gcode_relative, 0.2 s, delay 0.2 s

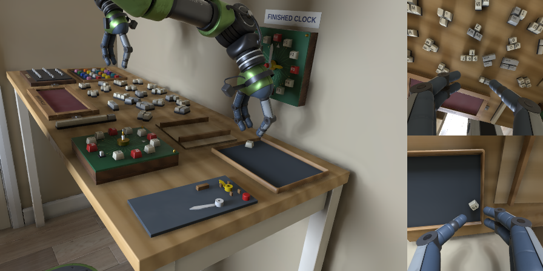R 515 -239 874, 18 7 -98, -3 100 7, 29, tips 0 -23 145, 12 23 147, -12 23 147. L 378 261 954, 0 -1 -100, 26 -97 1, 50, tips 0 34 145, 12 -34 146, -12 -33 147. Base. Camera -10 -746 1129, 56 74 -37, 81 -58 6

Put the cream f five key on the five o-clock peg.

T1 G91 G1 X0.0 Y0.0 Z0.0 A0.0 B0.0 C0.0 S28.9
T2 G91 G1 X-0.4 Y-0.1 Z0.2 A0.0 B0.0 C0.0 S50.2
